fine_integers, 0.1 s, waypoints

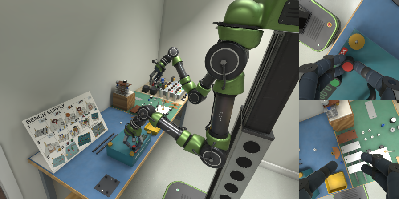R 533 -266 1124, 37 -4 -93, -26 -96 -6, 42, tips 0 -30 145, 12 29 147, -12 29 146. L 411 211 900, -5 -6 -100, 87 48 -8, 12, tips 0 15 144, 12 -15 145, -12 -14 146. Base. Camera 85 817 1556, 35 -82 -46, -90 -43 9
53346,-26631,112359,-30439,4155,-5952,4173,0,-2992,14526,1151,2898,14692,-1152,2885,14635,41099,21058,89996,-15806,-26906,1193,1225,0,1523,14418,1152,-1461,14532,-1151,-1363,14605,0,0,0

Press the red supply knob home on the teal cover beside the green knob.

53445,-26623,112293,-30444,4156,-5933,4079,0,-3008,14526,1151,2871,14689,-1152,2860,14620,41109,21076,88703,-15807,-26919,1016,0,0,-919,13281,1151,656,13520,-1152,958,13464,-3,-22,0
